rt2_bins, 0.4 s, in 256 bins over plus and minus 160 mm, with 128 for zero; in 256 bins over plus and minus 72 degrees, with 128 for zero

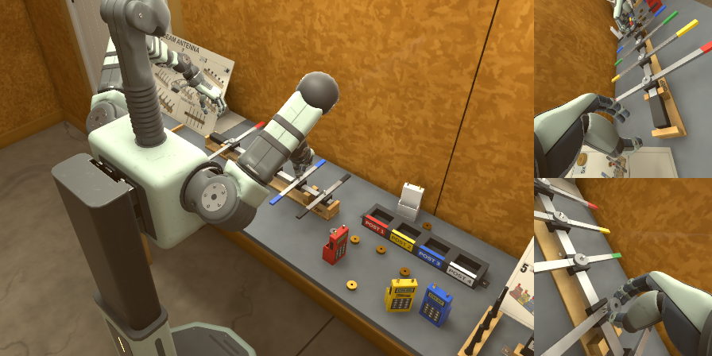R 499 -59 105, 2 4 -100, 94 34 3, 19, tips 12 22 104, 20 54 105, 5 54 106, -8 34 51. L 520 363 130, 0 0 -100, -50 86 0, 35, tips 13 -16 104, 20 -63 105, 6 -64 106, -8 -34 56. Base. Camera -376 -762 1031, 55 53 -65, 68 -73 -2

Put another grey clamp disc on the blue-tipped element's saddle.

0 128 128 117 128 128 128 201 128 127 129 128 128 128 128 128 128 128 128 129 128 128 128 128 128 128 144 128 128 128 128 128 128 128 128 128 128 128 128 128 128 128
